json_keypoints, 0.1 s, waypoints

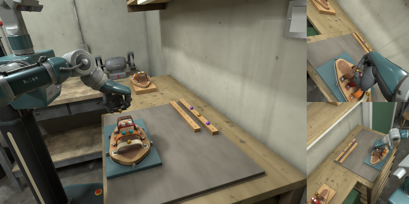R 435 -199 123, 2 -1 -100, 82 57 1, 3, tips 18 33 107, 18 57 108, 7 46 63, -10 43 56, -22 42 51. Base. Camera 560 -780 415, -1 91 -41, 100 -2 -8
{"arm": {"points": [433.2, -197.7, 243.2, 425.6, -205.1, 123.1, 444.6, -191.9, 123.3], "thumb": [17.7, 33.3, 106.7], "index": [18.4, 57.4, 108.2], "middle": [6.6, 45.5, 62.8], "ring": [-9.7, 43.0, 56.5], "little": [-22.1, 41.7, 50.9]}, "base": [0.0, 0.0, 0.000]}

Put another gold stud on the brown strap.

{"arm": {"points": [433.9, -198.6, 233.6, 426.6, -205.0, 113.6, 443.1, -193.7, 113.6], "thumb": [17.7, 35.3, 104.7], "index": [19.3, 54.4, 106.2], "middle": [6.6, 45.3, 63.5], "ring": [-10.7, 43.0, 56.5], "little": [-21.6, 41.9, 51.5]}, "base": [0.1, 0.0, 0.001]}
